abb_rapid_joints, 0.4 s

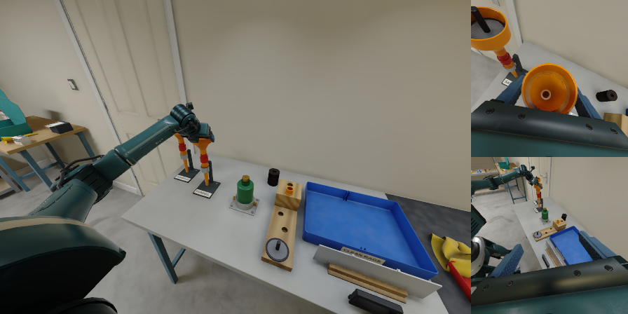R joints 85 97 -48 103 -35 81 -58, 356 -355 517, 40 78 -48, 91 -31 26, 110. L joints 58 57 -41 86 -136 73 37, 626 455 288, 67 23 -71, 32 -95 0, 87. Torso joints 449. Base. Head 26 32. Camera 110 39 598, 76 37 -53, 44 -90 0
T_ROB_R: MoveAbsJ [85.4,96.6,-48.5,102.9,-34.5,81.2,-58.0], vmax, fine, tool0;
T_ROB_R: g_MoveTo 110.0;
T_ROB_L: MoveAbsJ [58.3,57.0,-41.0,86.3,-135.8,73.0,36.9], vmax, fine, tool0;
T_ROB_L: g_MoveTo 87.3;
Set_torso [448.6];
Set_base [0.0,0.0,0.0];
Set_head [26.0,32.0];

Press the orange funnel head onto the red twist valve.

T_ROB_R: MoveAbsJ [85.3,96.7,-48.6,102.9,-34.5,81.1,-58.1], vmax, fine, tool0;
T_ROB_L: MoveAbsJ [57.7,57.0,-41.0,86.3,-136.0,72.4,37.1], vmax, fine, tool0;
T_ROB_L: g_MoveTo 77.7;
